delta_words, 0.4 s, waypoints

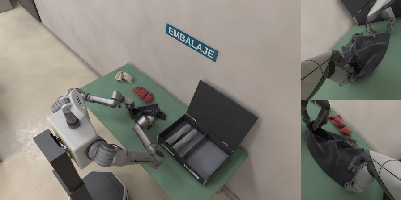R 17 1584 1117, 0 100 0, 45 0 89, 40, tips 14 23 134, 25 78 135, 7 79 135, -11 80 131. L -149 1565 1278, 1 100 0, -95 1 -31, 0, tips 17 -42 135, 26 -56 136, 7 -57 135, -11 -52 132. Base. Camera 1603, 2 75 67, 100 -2 0

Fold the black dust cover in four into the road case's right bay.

R right 1 down 3t500500500i500499500r500501500 L right 0t504469486i495518492m499509496r500500500
